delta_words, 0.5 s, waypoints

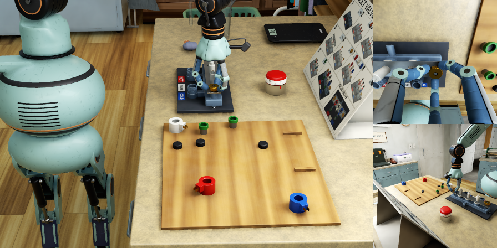R 64 765 1541, 1 100 0, -48 0 -88, 27, tips 0 -20 146, 23 3 146, -18 10 146. Base. Camera 1697, -1 50 87, 100 2 0

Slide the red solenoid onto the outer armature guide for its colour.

R left 1 up 20 near 1 open 10t500494500i500509501m496502500 B500500500
